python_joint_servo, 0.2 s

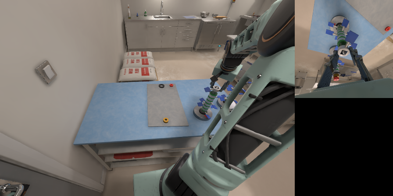R joints 54 12 17 107 -14 38 22, 441 -363 270, 27 -33 -91, 77 64 0, 41. Torso joints 341. Base. Camera 1 123 680, 70 -10 -71, -15 -99 0
arm.servo_j([0.949, 0.215, 0.305, 1.862, -0.251, 0.656, 0.385])
arm.gripper.move(0.041)
torso.move(0.341)
base.move(0.000, 0.000, 0.000)

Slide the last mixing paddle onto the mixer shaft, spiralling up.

arm.servo_j([0.942, 0.225, 0.298, 1.886, -0.263, 0.624, 0.398])
arm.gripper.move(0.031)
